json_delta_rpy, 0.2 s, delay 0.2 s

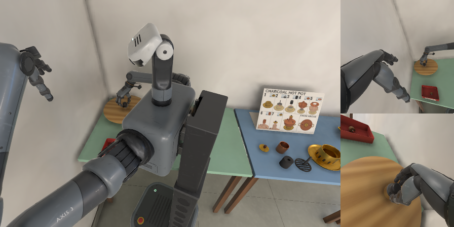R 519 -377 852, 0 -1 -100, 56 83 -1, 39, tips 17 19 124, 26 74 125, 6 75 125, -13 40 67. L 363 150 1380, 0 -33 -94, -77 61 -21, 96, tips 17 13 122, 29 -106 123, 6 -107 125, -18 -107 121. Base. Camera -133 415 1678, 25 -69 -68, -92 -38 5

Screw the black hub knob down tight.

{"right": {"grip": 0.34, "thumb": {"thumb_x": 0.1, "thumb_y": 4.9, "thumb_z": 0.0}, "index": {"index_x": 0.5, "index_y": -5.1, "index_z": 0.0}, "middle": {"middle_x": 0.0, "middle_y": -5.4, "middle_z": 0.0}}}
